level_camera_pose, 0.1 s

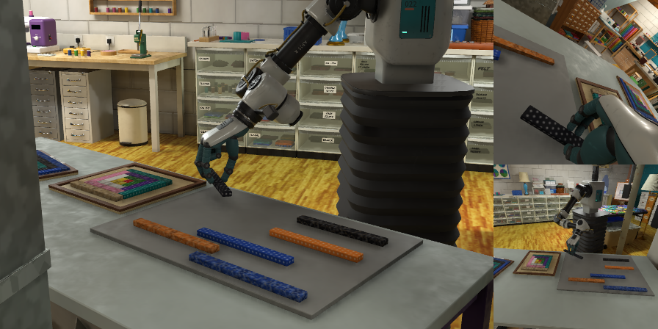R -67 415 1372, -8 100 0, -96 -8 -28, 18, tips 15 30 124, 24 62 126, 6 63 126, -10 42 58, -22 41 52. Base. Camera 1316, 0 27 96, 100 0 0
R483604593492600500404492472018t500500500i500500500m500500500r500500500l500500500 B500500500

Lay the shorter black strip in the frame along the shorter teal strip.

R477604594490599502401490488003t500508498i499496499m500496499l501499501
